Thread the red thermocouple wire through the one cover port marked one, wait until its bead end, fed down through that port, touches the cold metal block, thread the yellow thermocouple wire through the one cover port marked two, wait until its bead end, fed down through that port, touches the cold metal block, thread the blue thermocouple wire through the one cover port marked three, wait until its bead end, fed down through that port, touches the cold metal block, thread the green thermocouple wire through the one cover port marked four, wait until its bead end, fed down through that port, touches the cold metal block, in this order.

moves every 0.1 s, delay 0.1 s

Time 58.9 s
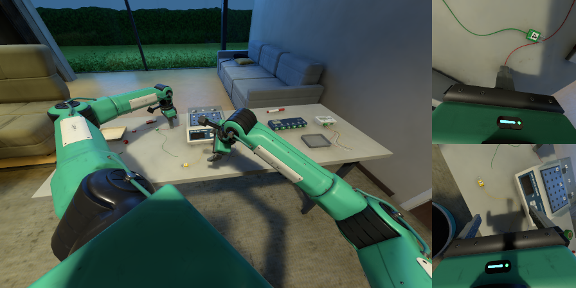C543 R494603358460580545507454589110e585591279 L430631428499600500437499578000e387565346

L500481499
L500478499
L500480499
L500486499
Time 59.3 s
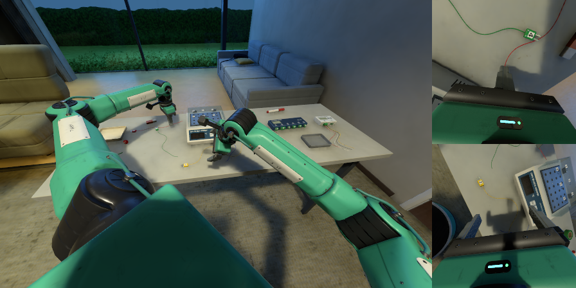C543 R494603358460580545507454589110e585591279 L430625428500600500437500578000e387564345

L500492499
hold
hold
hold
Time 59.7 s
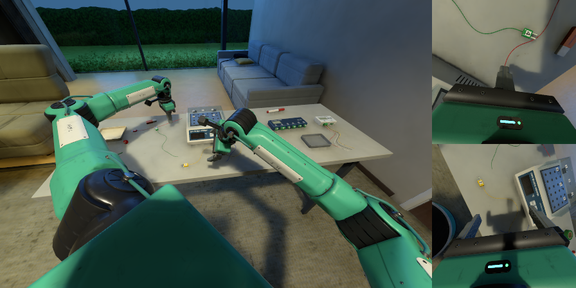C543 R494603358460580545507454589110e585591279 L430621428500600500437500578000e387564345

hold
L500498498
hold
hold
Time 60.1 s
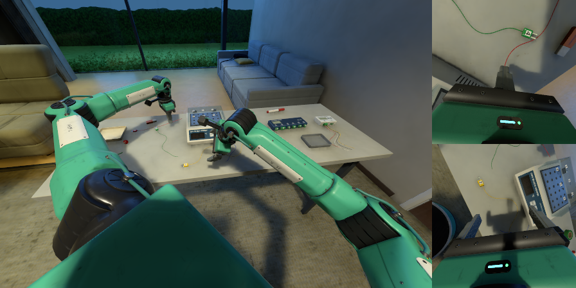C543 R494603358460580545507454589110e585591279 L430621428500600500437500578000e387564345

hold
hold
hold
hold
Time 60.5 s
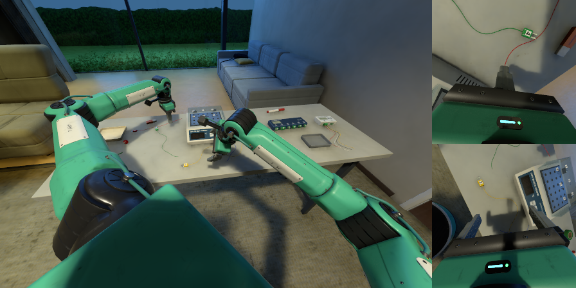C543 R494603358460580545507454589110e585591279 L430621428500600500437500578000e387564345

hold
hold
hold
hold
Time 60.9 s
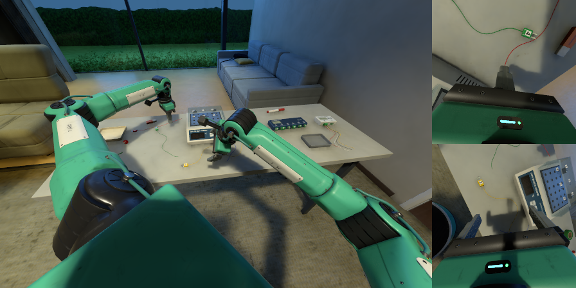C543 R494603358460580545507454589110e585591279 L430621428500600500437500578000e387564345

hold
hold
hold
hold
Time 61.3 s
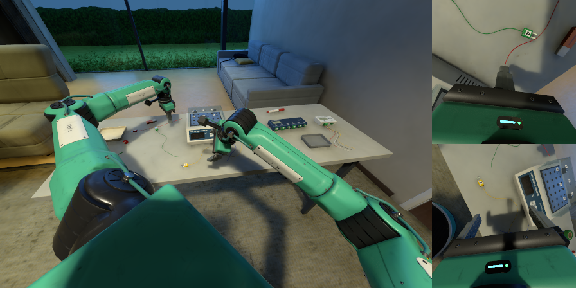C543 R494603358460580545507454589110e585591279 L430621428500600500437500578000e387564345

hold
hold
hold
hold
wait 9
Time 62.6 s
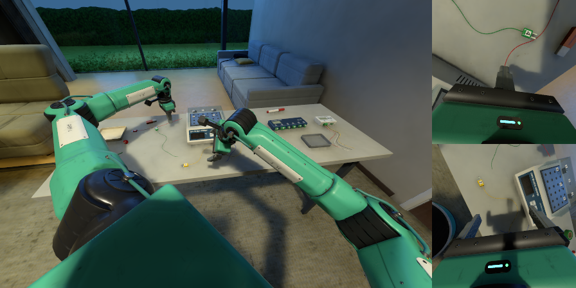C543 R494603358460580545507454589110e585591279 L430621428500600500437500578000e387564345

hold
hold
hold
hold
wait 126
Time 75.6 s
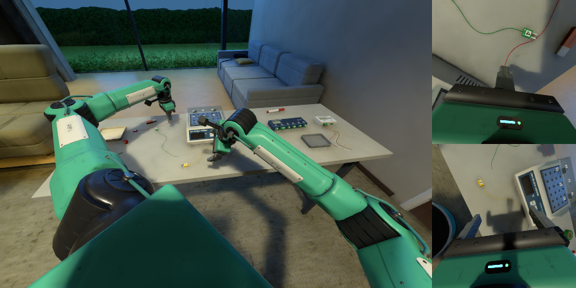C543 R494603358460580545507454589110e585591279 L430621428500600500437500578000e387564345

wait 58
L501495499501501500500
L503490500501502501500
L505482500502505504500
L507477500504508507500
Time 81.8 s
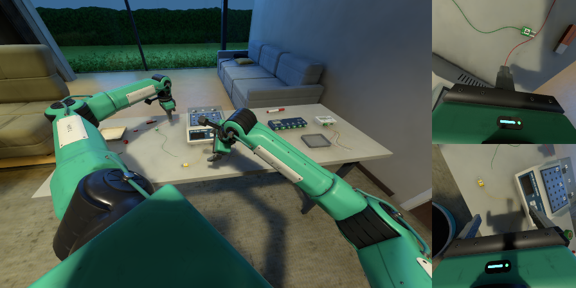C543 R494603358460580545507454589110e585591279 L430619428498600501439498579000e387564345

L509474501505512511500
L509472501506514514500
L509472501506515515500
L508473501505516516500
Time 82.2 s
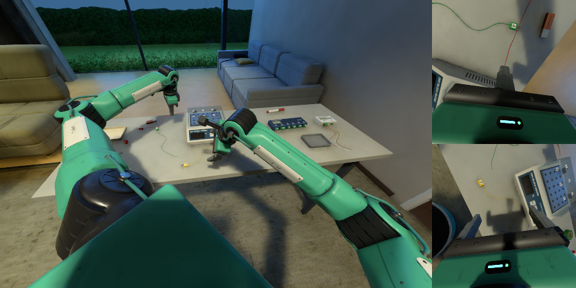C543 R494603358460580545507454589110e585591279 L434608429482598510456483588000e390567348

L508474501504516517500
L508474501504516518500
L509474501503515518500
L509475501502514518500
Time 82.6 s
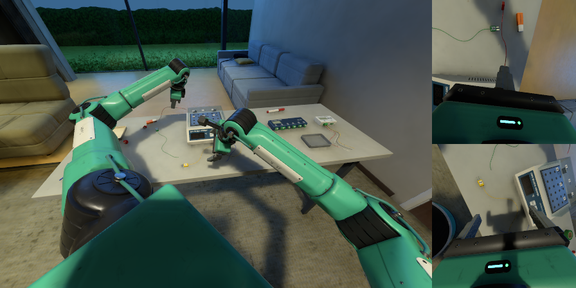C543 R494603358460580545507454589110e585591279 L438595430459588524489469594000e397570353

L509479501501512516500e514498510
L509482501501510513500e509485508
L507483501501508512500e507479507
Re499501500 L508484501500508513500e509479507
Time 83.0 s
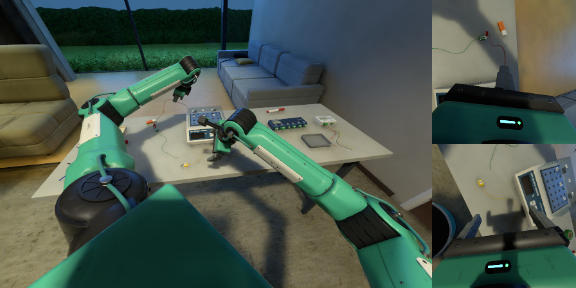C543 R494603358460580545507454589110e585590279 L441588431446578532510468594000e401566357

Re499501500 L511486502500508513500e512479507
Re499501500 L512487502500508513500e513479507
L514489503499508515500e516479508
L518491504498509517500e521479510
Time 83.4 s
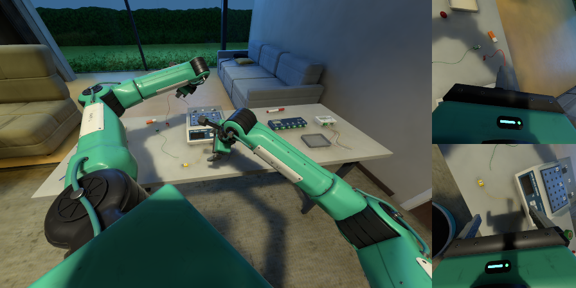C543 R493603358460580545507454589110e585591279 L446583432437568538526473593000e404559359

L521496504499508516500e526482512
L521502504499506514500e525489511
L518507503499504509500e523495510
L514509502499502504500
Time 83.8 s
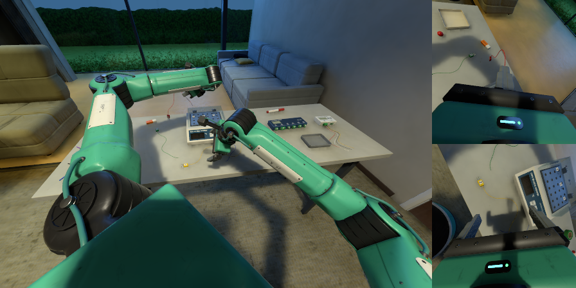C543 R493603358460580545507454589110e584591279 L455584435427553543541483590000e416551364

L510507501500501501500
L506505500
L503502499
hold
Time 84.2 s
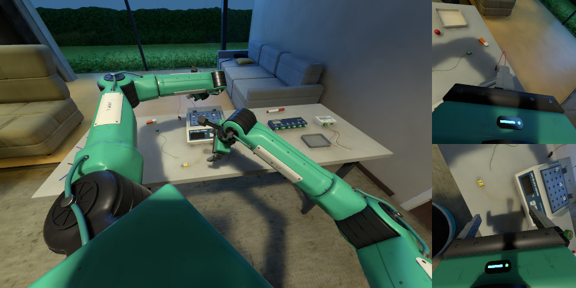C543 R493603358460580545507454589110e585591279 L458587436427552544542484589000e418551365

hold
L500498499
hold
hold
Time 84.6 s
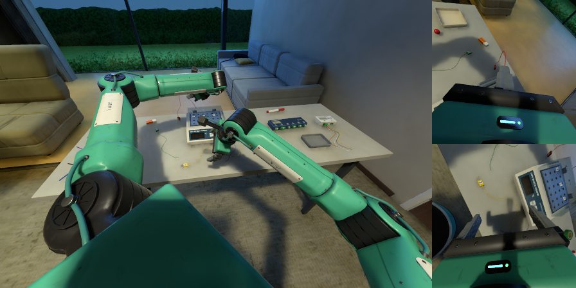C543 R493603358460580545507454589110e585591279 L458587436427552544542484589000e419551365

hold
hold
L500499498500500501500
hold
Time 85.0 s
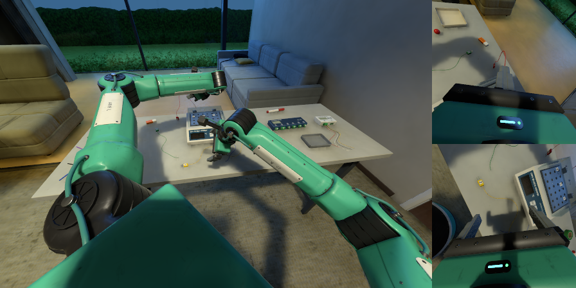C543 R493603358460580545507454589110e585591279 L458587436427552544542484589000e419551366

hold
hold
hold
hold
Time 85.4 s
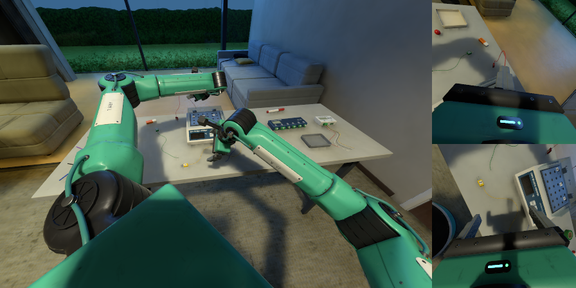C543 R493603358460580545507454589110e585591279 L458587436426552544542484589000e419551366

hold
hold
hold
hold
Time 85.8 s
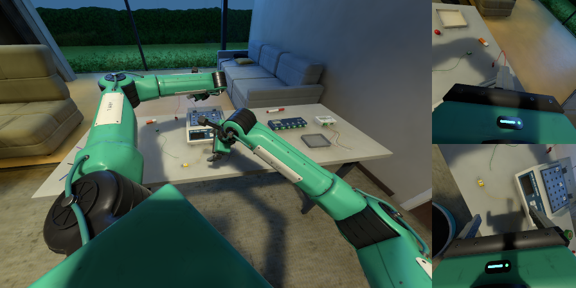C543 R493603358460580545507454589110e585591279 L458587436426552544542484589000e419551366

hold
hold
hold
hold
hold
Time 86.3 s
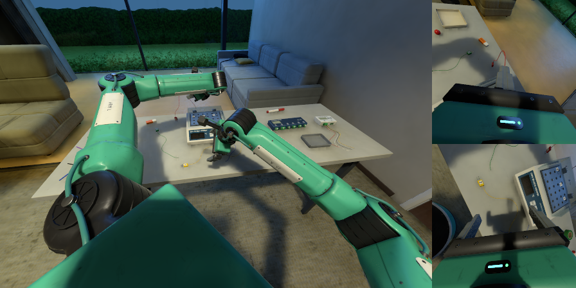C543 R493603358460580545507454589110e585591279 L458587436426552544542484589000e419551366

hold
L498502500
L496505502
L496507502
L498506501
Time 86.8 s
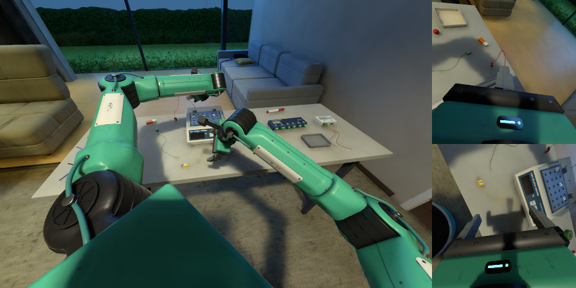C543 R493603358460580545507454589110e585591279 L457589437426552544542484589000e419552366

L500503499
hold
hold
hold
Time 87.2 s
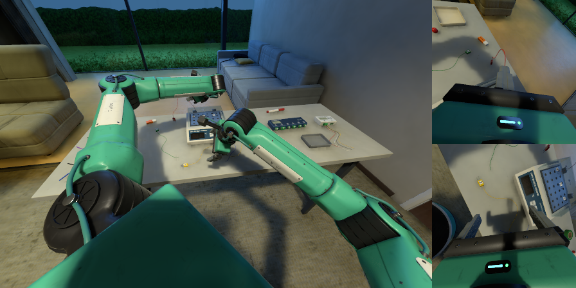C543 R493603358460580545507454589110e585591279 L457590437426552544542484589000e419552366

hold
hold
hold
hold
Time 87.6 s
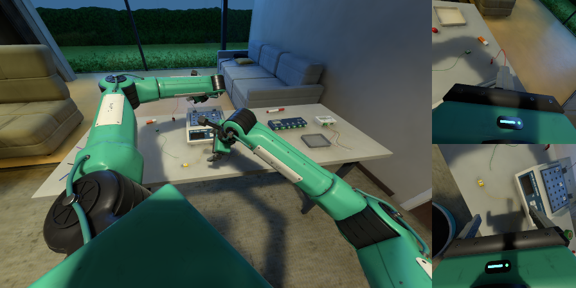C543 R493603358460580545507454589110e585591279 L457590437426552544542484589000e419552366

L499499498
hold
L499501498
L500502499
L501503499500502500500
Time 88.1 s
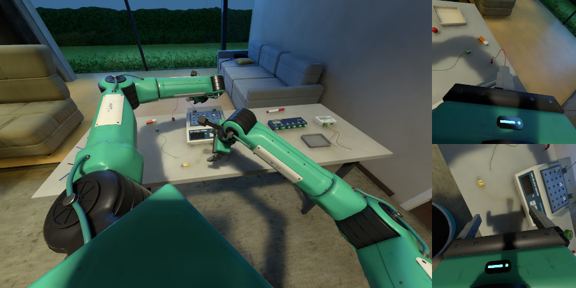C543 R493603358460580545507454589110e585591279 L457591437426552544542484589000e418553366

L502503500500503499500
L502503500500505499500
L502503501499508500500
L502504502499510500500
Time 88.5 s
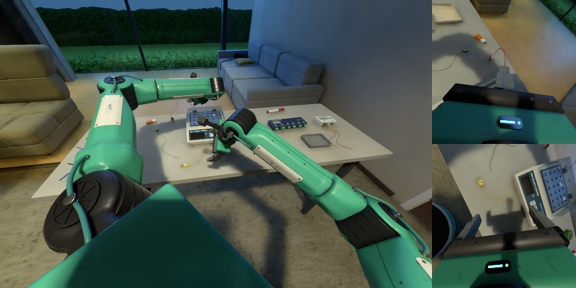C543 R493603358460580545507454589110e585591279 L457593438430552548547484587000e417553365

L503505502499511499500
L504505501499512499500
L504505501499512499500
L505504501499511499500
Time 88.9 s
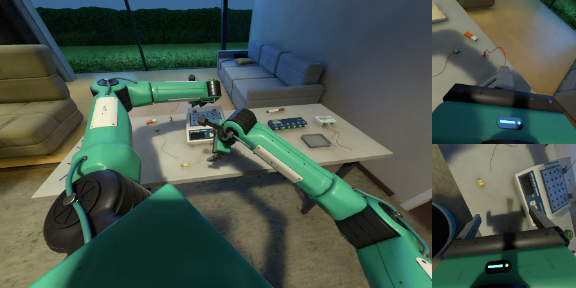C543 R493603358460580545507454589110e585591279 L459596439439554558561485578000e413554363

L505504500499511499500
L505504500499512499500
L505504499500512499500
L504503498500510499500
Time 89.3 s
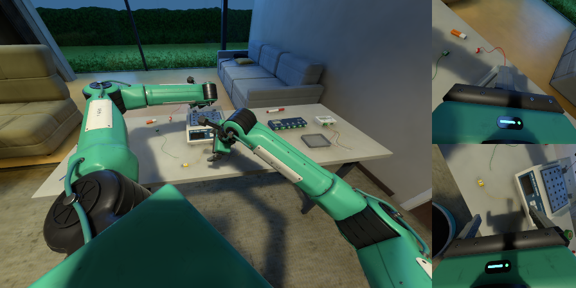C543 R493603358460580545507454589110e585591279 L461598440451556567573485566000e408556361

L504502498499508500500
hold
hold
hold
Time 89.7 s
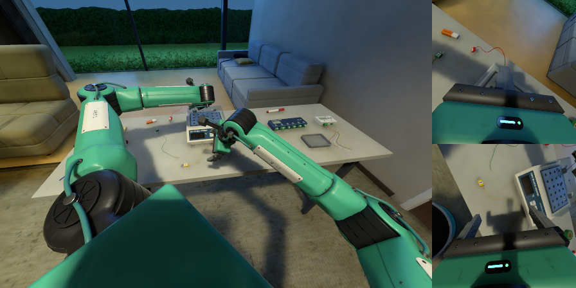C543 R493603358460580545507454589110e585591279 L462599440457556571579486560000e404557359

hold
hold
hold
L499499497503498496500
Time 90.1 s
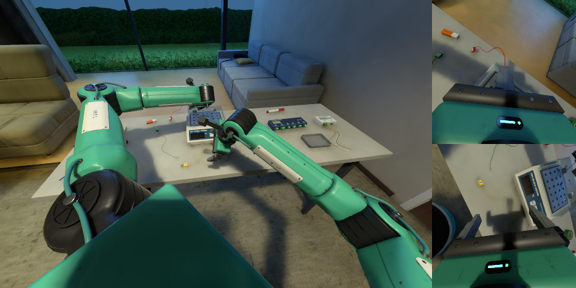C543 R493603358460580545507454589110e585591279 L462599440457556571579486560000e404557359

L499500496505496494500
L500500496505496496500
L502500496505497500500
L503501495506499504500
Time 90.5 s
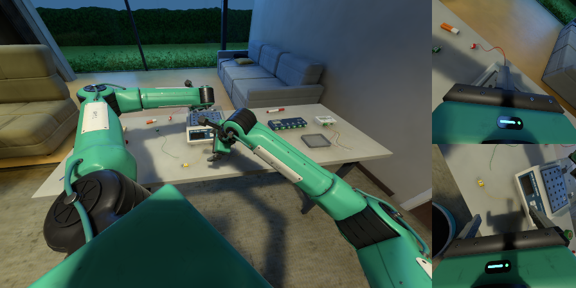C543 R493603358460580545507454589110e585591279 L462600439456553572575477562000e404557359

L504501495506500506500
L504501495505500506500
L504502495504499506500
L503502496504499505500
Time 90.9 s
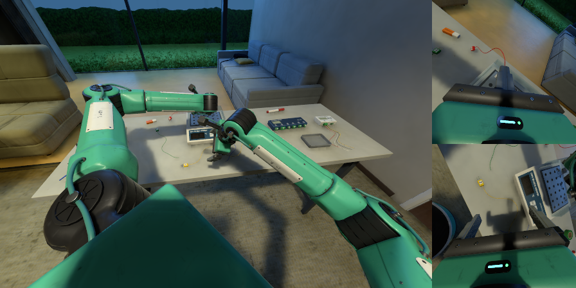C543 R493603358460580545507454589110e585591279 L464601437451544576577480561000e407558361

L503502497503500504500
hold
L500499498501500501500
hold
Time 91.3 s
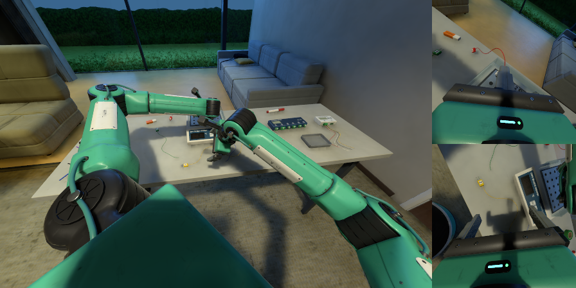C543 R493603358460580545507454589110e585591279 L465602437450540577577481560000e409558361

hold
hold
hold
L500498499500500500515
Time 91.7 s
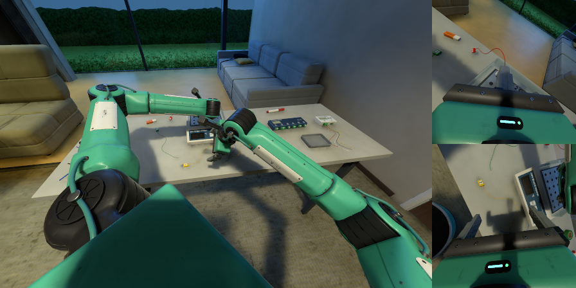C543 R493603358460580545507454589110e585591279 L465602437450539577577481560000e409558361

hold
hold
hold
L500498498
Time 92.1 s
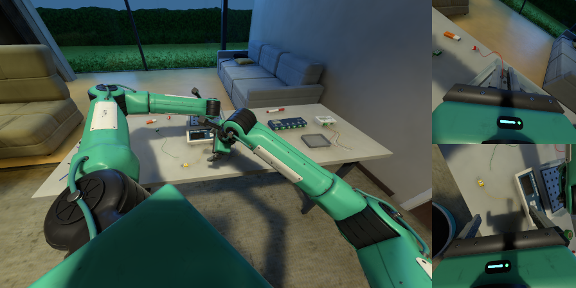C543 R493603358460580545507454589110e585591279 L465602437450539577577481560015e409558361

L502496495
L505493490500500500518
L509488484e505494502
L512484480
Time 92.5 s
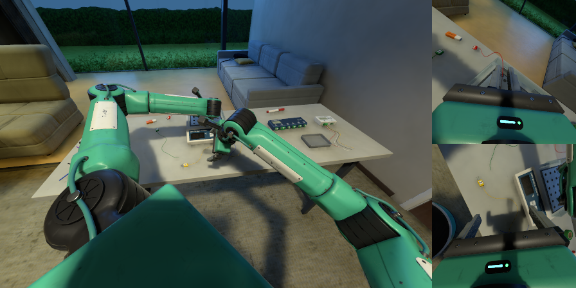C543 R493603358460580545507454589110e585591279 L467600433450540577577481560033e409557362

L512484480
L510487484
L505492491
hold
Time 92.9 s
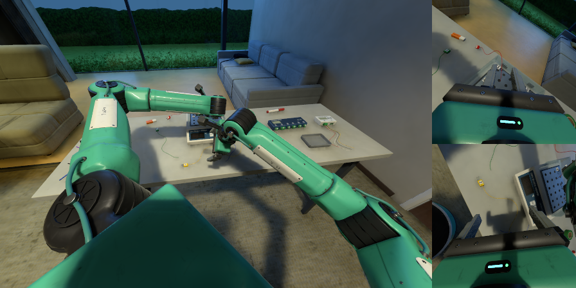C543 R493603358460580545507454589110e585591279 L471595427450540577577481560033e411555362

hold
L505497496499499497500
L512496493498498494507
L523494488496496489500
